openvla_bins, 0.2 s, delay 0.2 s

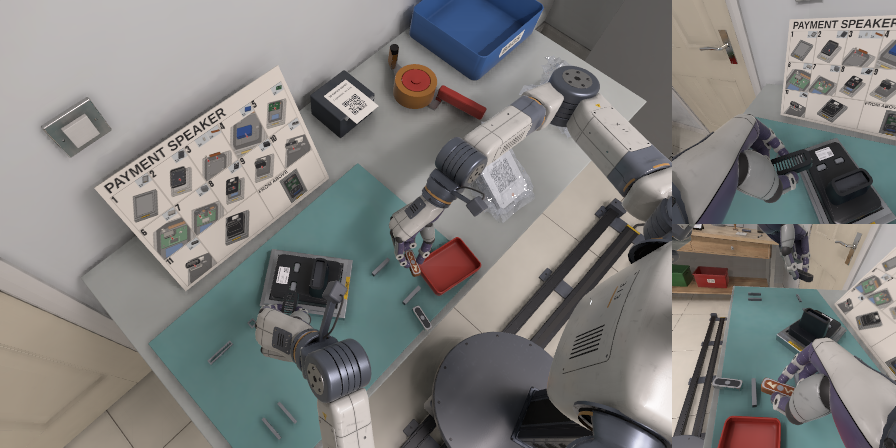R 156 74 949, 13 78 61, -96 25 -12, 4, tips 15 34 124, 16 60 125, 7 45 63, -10 43 56, -22 42 51. L -85 154 839, 7 -8 99, 99 14 -6, 10, tips 15 -29 124, 15 -65 125, 6 -45 63, -10 -43 56, -22 -42 51. Base. Camera 1841, 0 -42 -91

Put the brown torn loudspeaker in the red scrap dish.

152 128 136 129 124 117 0 128 128 128 128 128 128 128 128 128 128 128 128 128 128 128 128 128 128 128 128 128 0 128 128 128 128 128 128 128 128 128 128 128 128 128 128 128 128 128 128
